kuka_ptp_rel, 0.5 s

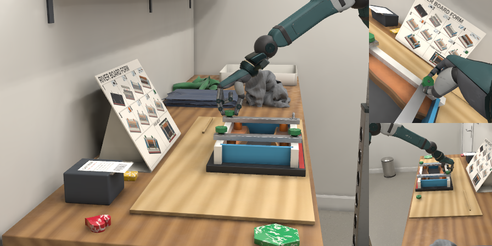R joints 66 35 88 17 22, 353 -603 114, 24 2 -97, 10 -99 0, 14, tips 11 27 124, 16 67 125, 6 45 63. Torso joints 595. Base. Camera 1992 -430 462, -96 -19 -23, -19 98 -1

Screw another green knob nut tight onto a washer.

PTP_REL {A1 0.55, A2 -1.71, A3 6.04, A4 -8.69, A5 15.07}
GRIP(0.2)
SET_thumb({thumb_x 2.0, thumb_y 0.2, thumb_z 0.0})
